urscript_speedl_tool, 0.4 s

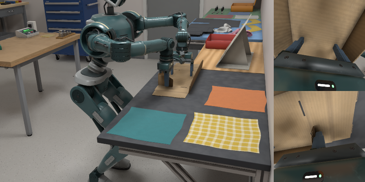R 133 553 1463, 0 100 0, -33 0 -94, 0. L 234 563 1653, 0 100 0, -94 0 35, 100. Base. Camera 1358, -1 37 93, 100 4 0

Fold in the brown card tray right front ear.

speedl(in_tool([0.009, -0.082, 0.001, 0.00, 0.00, 0.00]), a=5) # right
rq_move(255) # right
speedl(in_tool([0.000, 0.000, 0.000, 0.00, 0.00, 0.00]), a=5) # left
rq_move(24) # left
set_base([0.000, 0.000, 0.000])
